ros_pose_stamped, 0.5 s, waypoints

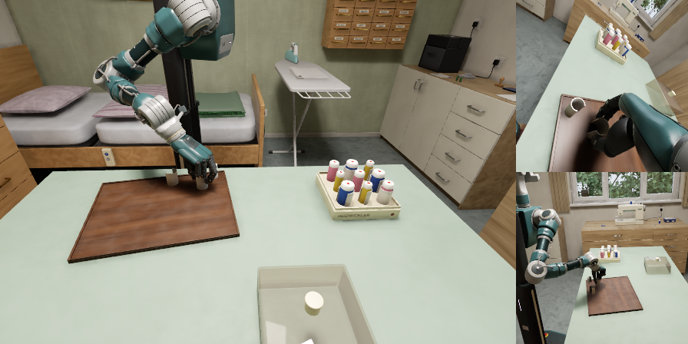R 158 -396 45, -1 0 -100, 100 -3 -1, 29, tips 15 24 124, 24 68 125, 6 68 125, -10 40 65, -21 39 59. Base. Camera 473 -997 487, -19 82 -54, 97 24 3
pose: {position: {x: 0.1583, y: -0.3964, z: 0.0451}, orientation: {x: -0.716, y: -0.698, z: 0.002, w: 0.004}}
gripper: {position: 0.0289}
thumb: {thumb_x: 0.0148, thumb_y: 0.0243, thumb_z: 0.1241}
index: {index_x: 0.0239, index_y: 0.0680, index_z: 0.1252}
middle: {middle_x: 0.0061, middle_y: 0.0684, middle_z: 0.1248}
ring: {ring_x: -0.0098, ring_y: 0.0400, ring_z: 0.0654}
little: {little_x: -0.0214, little_y: 0.0390, little_z: 0.0591}
base: {forward: 0.0000, left: 0.0000, turn_left: 0.000}

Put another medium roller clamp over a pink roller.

pose: {position: {x: 0.1765, y: -0.3934, z: 0.1047}, orientation: {x: -0.733, y: -0.680, z: 0.002, w: 0.001}}
gripper: {position: 0.0132}
thumb: {thumb_x: 0.0158, thumb_y: 0.0323, thumb_z: 0.1231}
index: {index_x: 0.0236, index_y: 0.0636, index_z: 0.1251}
middle: {middle_x: 0.0061, middle_y: 0.0654, middle_z: 0.1238}
ring: {ring_x: -0.0097, ring_y: 0.0399, ring_z: 0.0595}
little: {little_x: -0.0209, little_y: 0.0391, little_z: 0.0545}
